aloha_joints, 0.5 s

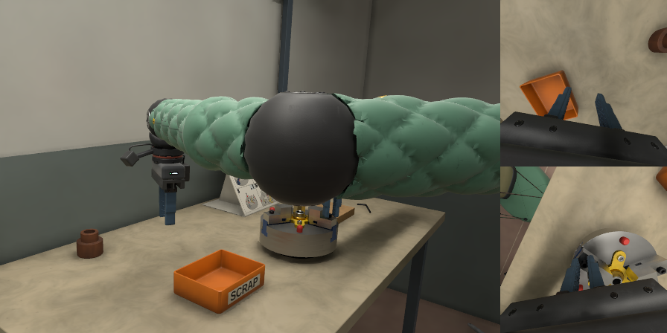R joints 72 20 -76 112 -104 103 130, 626 97 126, 0 0 -100, 66 75 0, 16. L joints 91 57 -94 89 90 -87 92, 850 451 151, 1 0 -100, 87 -50 0, 46. Torso joints 688. Base. Camera 208 1048 451, 57 -80 -21, -81 -59 5
[1.590, 1.000, -1.632, 1.556, 1.568, -1.517, 1.605, 0.42, 1.253, 0.349, -1.324, 1.962, -1.811, 1.800, 2.263, 0.14, 0.688, 0.000, 0.000, 0.000]

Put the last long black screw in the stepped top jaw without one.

[1.590, 1.000, -1.632, 1.556, 1.568, -1.517, 1.605, 0.42, 1.323, 0.373, -1.399, 1.974, -1.765, 1.733, 1.165, 0.14, 0.688, 0.000, 0.000, 0.000]
